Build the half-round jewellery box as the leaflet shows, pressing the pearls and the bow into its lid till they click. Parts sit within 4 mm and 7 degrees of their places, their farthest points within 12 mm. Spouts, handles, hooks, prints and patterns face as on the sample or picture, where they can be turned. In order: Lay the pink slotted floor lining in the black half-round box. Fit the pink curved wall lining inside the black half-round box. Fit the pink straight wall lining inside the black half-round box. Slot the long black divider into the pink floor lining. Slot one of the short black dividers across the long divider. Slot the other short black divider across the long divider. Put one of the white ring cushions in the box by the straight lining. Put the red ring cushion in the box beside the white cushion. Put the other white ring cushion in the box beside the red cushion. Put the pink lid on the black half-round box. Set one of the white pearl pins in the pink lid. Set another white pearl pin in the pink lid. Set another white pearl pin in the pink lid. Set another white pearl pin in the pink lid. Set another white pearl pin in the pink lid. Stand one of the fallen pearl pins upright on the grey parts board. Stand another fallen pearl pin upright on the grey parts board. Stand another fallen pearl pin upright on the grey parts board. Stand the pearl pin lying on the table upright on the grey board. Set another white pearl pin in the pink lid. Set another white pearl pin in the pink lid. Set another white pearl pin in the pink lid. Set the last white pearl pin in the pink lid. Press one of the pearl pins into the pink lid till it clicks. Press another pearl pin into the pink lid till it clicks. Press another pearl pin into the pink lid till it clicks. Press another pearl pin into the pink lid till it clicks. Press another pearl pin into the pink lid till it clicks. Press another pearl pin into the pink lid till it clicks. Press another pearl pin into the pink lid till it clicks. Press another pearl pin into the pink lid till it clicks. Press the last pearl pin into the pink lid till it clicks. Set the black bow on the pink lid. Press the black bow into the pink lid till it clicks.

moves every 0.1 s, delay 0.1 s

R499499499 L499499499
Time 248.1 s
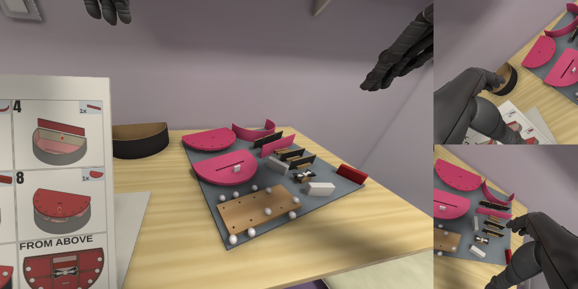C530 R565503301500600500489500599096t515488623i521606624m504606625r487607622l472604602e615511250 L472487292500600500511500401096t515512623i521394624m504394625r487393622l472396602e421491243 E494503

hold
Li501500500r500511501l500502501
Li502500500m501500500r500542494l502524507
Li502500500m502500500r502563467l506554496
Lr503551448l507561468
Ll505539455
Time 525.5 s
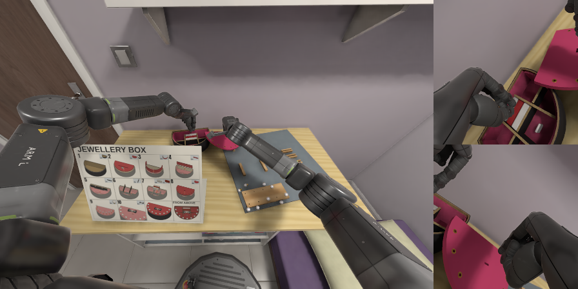C545 R512618392496591541488458590000t521544580i517548625m506544575r490540566l478539560e573591294 L468618398501600499463499407000t515459624i523450626m506450625r490459561l479460555e415546315 E509542

R520498497501504500500 L522499501500503500500 B500499517
R517499497500503500500 L518498501501503500500 B500499515
R514499497500502500500 L515498501 B500499512
R510499498500502500500 L510498501500502500500 B500499508
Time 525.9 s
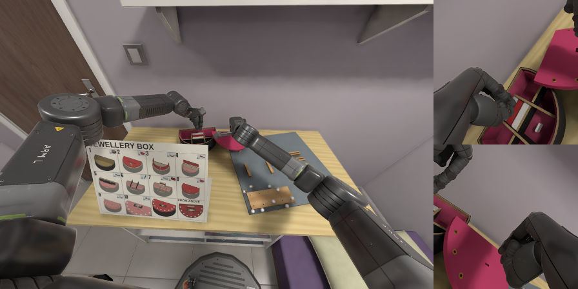C545 R519618391498591542492458590000t521544580i517548625m506544575r490540566l478539560e578592292 L476618400501600499458500409000t515459624i523450626m506450625r490459561l479460555e420547317 E509542

R506498498 L507499499 B500499505
L503499499
hold
R501499499
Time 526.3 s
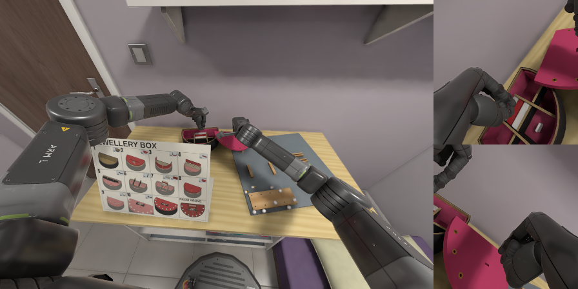C545 R521618391499591542493458590000t521544580i517548625m506544575r490540566l478539560e579592291 L478618400501600499457499410000t515459624i523450626m506450625r490459561l479460555e421548318 E509542

hold
hold
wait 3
Le504495501
Le507488501
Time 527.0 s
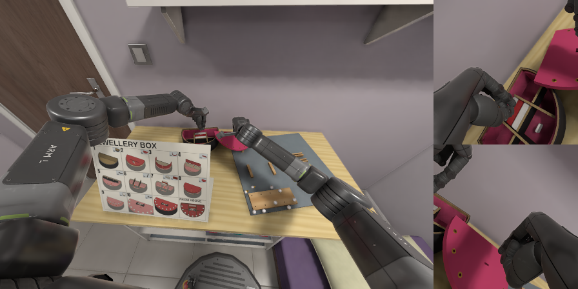C545 R521618391499591542493458590000t521544580i517548625m506544575r490540566l478539560e579592291 L478618400501600499457499410000t515459624i523450626m506450625r490459561l479460555e421548318 E509542

Le509485501
hold
hold
hold
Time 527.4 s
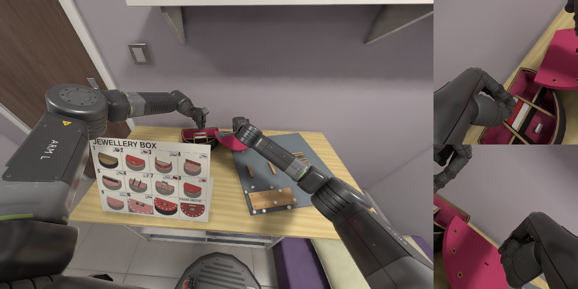C545 R521618391499591542493458590000t521544580i517548625m506544575r490540566l478539560e579592291 L478618400501600499457500410000t515459624i523450626m506450625r490459561l479460555e424543318 E509542

hold
R501498499 L501498499
R501497499e501502502 L501497499e501500501
Re502506504 Le499502501
Re503511506 Le497505501
Re503512507 Le495507501
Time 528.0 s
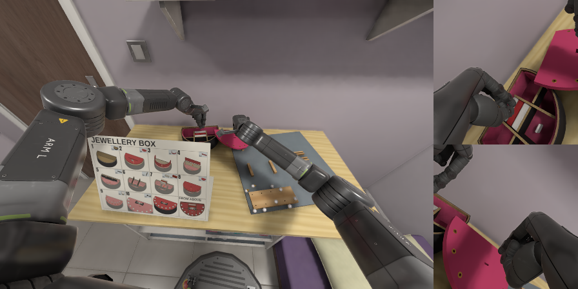C545 R521615390499591542493458590000t521544580i517548625m506544575r490540566l478539560e579590291 L478615399501600499457500410000t515459624i523450626m506450625r490459561l479460555e423540318 E509542

Re504513508 Le495508501
Re503513508 Le495508501
R500499498e502512507 L500498498e496508501
R500499499e502509505 L501499498e497506501
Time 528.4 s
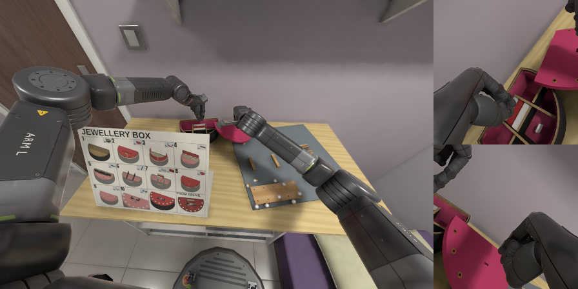C547 R521606386499591542493458590000t521544580i517548625m506544575r490540566l478539560e580588290 L477606395501600499457500410000t515459624i523450626m506450625r490459561l479460555e420534314 E509542

Re501505504 Le499505501
hold
hold
hold
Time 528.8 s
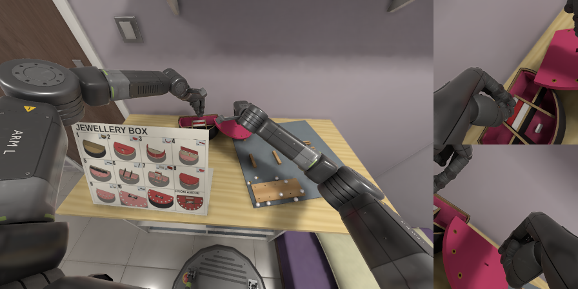C548 R520603385499591542493458590000t521544580i517548625m506544575r490540566l478539560e581587290 L477604394501600499457500410000t515459624i523450626m506450625r490459561l479460555e419533313 E509542

hold
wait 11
Li500501499
Lt500504501i501494501m500494502l500500501
Lt500524503i503476504m501471505r500500502l500501502
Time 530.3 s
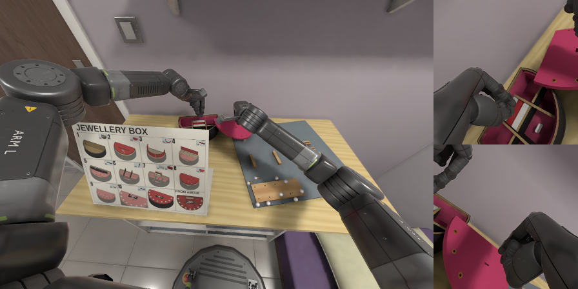C548 R520604385499591542493458590000t521544580i517548625m506544575r490540566l478539560e581587290 L477604394501600499457500410000t515459624i523450626m506450625r490459561l479460555e419533313 E509542

Lt498541502i504454502m502451502l500502503
Lt500547498i500455498m500454498l500502503
Li499470496r500500502
Lt501517496i497486496m499488497l500500502
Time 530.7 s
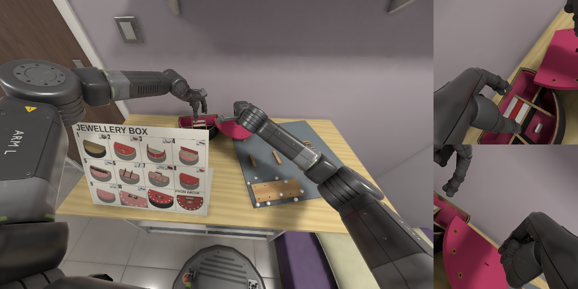C548 R520604385499591542493458590000t521544580i517548625m506544575r490540566l478539560e581587290 L477604394501600499457500410074t514496627i527408628m508406629r490459563l479461558e419533313 E509542

Lr500500502
hold
Lr500501501
R504500501500499501500 L504497498500500501500r500501501
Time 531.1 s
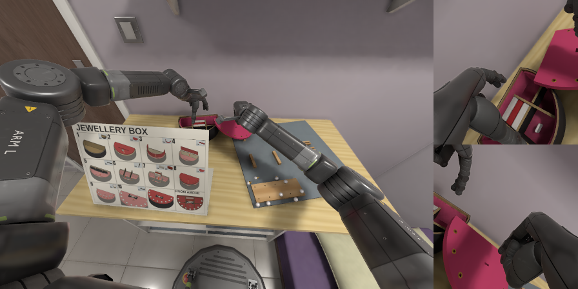C548 R520604385499591542493458590000t521544580i517548625m506544575r490540566l478539560e581587290 L477604394501600499457500410096t515512623i524394624m507394626r490459565l478461560e419533313 E509542

R509501504500499503500 L510496497500499503500
R517503509501498506500 L520494496500498507500e521496505
R524506514501496508500 L530492495500497511500e533495507
R531512520500494511500 L540493493500496514500e546495508
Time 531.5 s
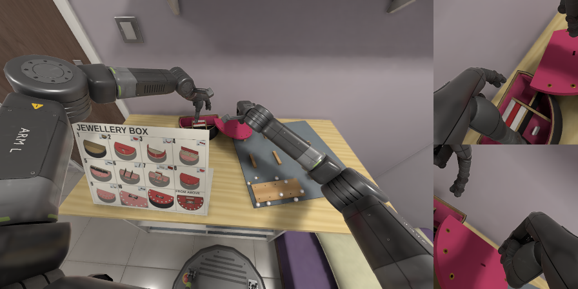C548 R526605389491590542493457590000t521544580i517548625m506544575r490540566l478539560e585587288 L484603393493600498460496409096t515513623i524394624m507394626r490460566l478461560e427531315 E509542

R537517524500493513500 L546497492500495516500e556501508
R538521524501493514500 L544503492500495516500e555511506
R535521523501494513500 L537506493501496513500e548517505
R530522520501495511500e498495503 L528508494500497510500e539519502
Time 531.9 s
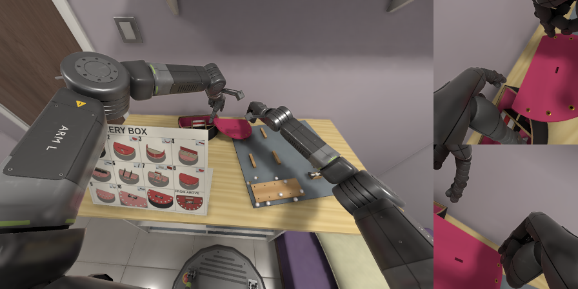C548 R537612398473587541492456589000t521544580i517548625m506544575r490540566l478539560e588587287 L498603391474597497467488406096t515513623i524394624m507394626r490460566l478461560e442532317 E509542

R524521516501496509500e490502505 L518508495500498507500e530518501
R519515513501496507500e482504506 L512503497500499505500e521512500
R514512509501497505500e481504506
R507508505501498504500e485502506
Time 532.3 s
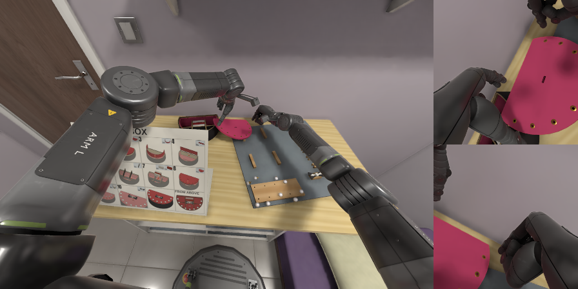C548 R547620405460583539492455589000t521544580i517548625m506544575r490540566l478539560e586586288 L505606389465594496470485406096t515513623i524394624m507394626r490460566l478461560e455538318 E509542

Re491501504
R500500499
hold
hold
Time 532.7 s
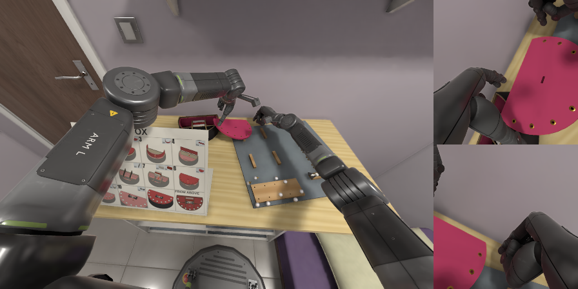C548 R548622406458582539493454589000t521544580i517548625m506544575r490540566l478539560e582587289 L505605389465594496470485406096t515513623i524394624m507394626r490460566l478461560e456538318 E509542

hold
hold
hold
R498497498
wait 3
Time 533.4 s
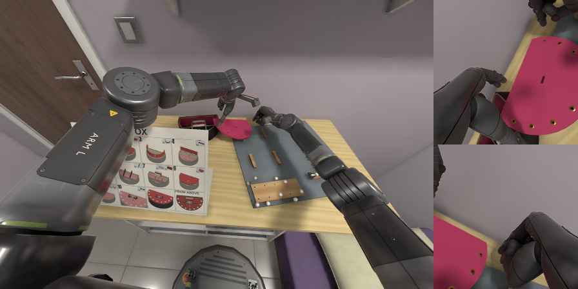C548 R548622406458582539493454588000t521544580i517548625m506544575r490540566l478539560e582587289 L505606390465594496470485406096t515513623i524394624m507394626r490460566l478461560e456538318 E509542

R497503498 L498503500
R495508498500499500500 L496508500
R492513498 L494512500
R493513499 L493513499
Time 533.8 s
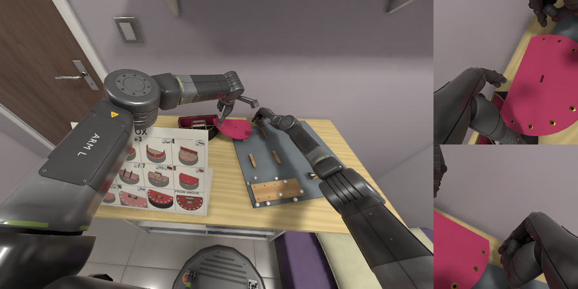C548 R547625406457582539492454588000t521544580i517548625m506544575r490540566l478539560e581588289 L504608390465594496470485406096t515513623i524394624m507394626r490460566l478461560e455539318 E509542

R493511498501500500500 L494512498
R496508498 L495509498
R497504498
hold
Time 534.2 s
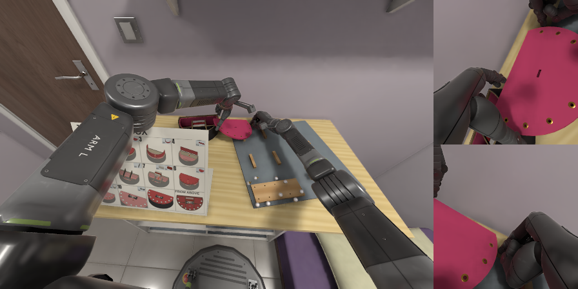C548 R545630406457581539492453588000t521544580i517548625m506544575r490540566l478539560e577590289 L502613390465594496470485406096t515513623i524394624m507394626r490460566l478461560e454542318 E509542

L500499499
R500498498
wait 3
R500498498
hold
R500498498
hold
hold
R499498498 Lt500495501i500509501m500505499
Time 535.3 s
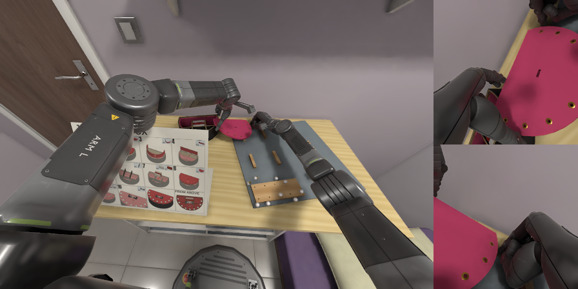C548 R545630406457581539492453588000t521544580i517548625m506544575r490540566l478539560e577590290 L502613390465594496470485406096t515513623i524394624m507394626r490460566l478461560e454542318 E509542

R498497498
R498497497 Lt500496501i500508501m500505500
R498497497 Lt500493500i500506500m500506500
R498498498 Li500506500m500506500
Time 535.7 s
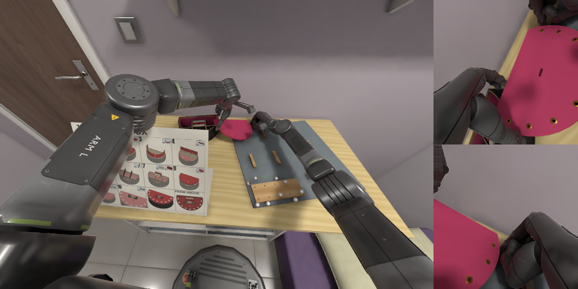C548 R545629405457581539492453588000t521544580i517548625m506544575r490540566l478539560e577590289 L503613390465594496470485406091t515508624i524404625m507399625r490460566l478461560e454542318 E509542

R497498498 Lt500494500i500506500m500505500
Lt500501500i500501500m500506500
Li500499500m500506500
R498497498 Lm500505500
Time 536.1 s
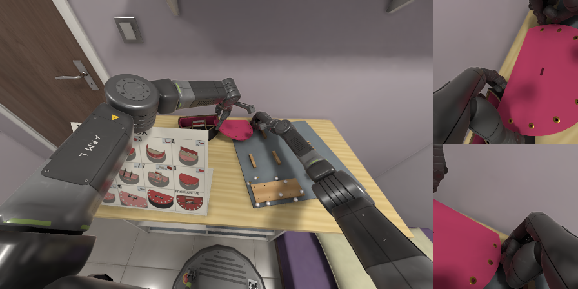C548 R544630405457581539492453588000t521544580i517548625m506544575r490540566l478539560e577590289 L502613390465594496470485406083t514505624i524408625m507407625r490460566l478461560e454542318 E509542

Lm500505500
R497497497 Lm500505500
R497497497i500499500 Lm500505500
R496497497 Lm500505500
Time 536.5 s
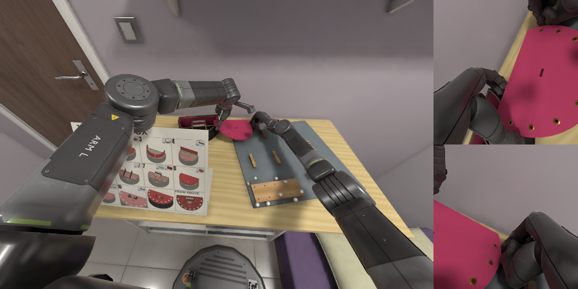C548 R543629405457582539492453588000t521544580i517549625m506544575r490540566l478539560e578590289 L502613390465594496470485406081t514507624i524407625m507414625r490460566l478461560e454542318 E509542

R496497497 Lm500505500
Lm500505500
R497497497 Lm500505500
Ri500498499 Lm500505500
